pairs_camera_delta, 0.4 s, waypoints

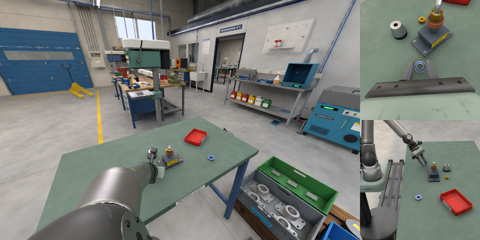R -117 263 641, 6 35 94, 100 3 -7, 31. Camera 568, 0 -89 -45

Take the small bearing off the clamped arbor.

position x=-4 y=+28 z=+6 rotation rx=-0.4 ry=+0.0 rz=+0.1 grip=-30
